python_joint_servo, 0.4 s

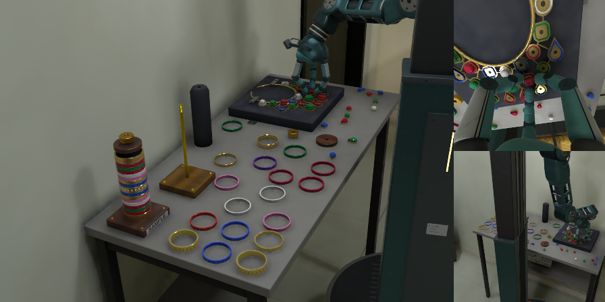R joints -57 12 70 39 -69 103, 238 359 54, 0 0 -100, 54 -84 0, 23, tips 0 -20 152, 17 10 152, -17 10 152. Torso joints 830. Base. Camera -1338 158 739, 83 25 -49, 26 -96 -5
arm.servo_j([-0.990, 0.208, 1.218, 0.683, -1.196, 1.804])
arm.gripper.move(0.023)
arm.move_thumb(0.000, -0.020, 0.152)
arm.move_index(0.017, 0.010, 0.152)
arm.move_middle(-0.017, 0.010, 0.152)
torso.move(0.830)
base.move(0.000, 0.000, 0.000)

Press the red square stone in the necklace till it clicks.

arm.servo_j([-0.990, 0.198, 1.270, 0.673, -1.229, 1.832])
arm.gripper.move(0.010)
arm.move_thumb(0.000, -0.013, 0.152)
arm.move_index(0.010, 0.006, 0.152)
arm.move_middle(-0.011, 0.007, 0.152)
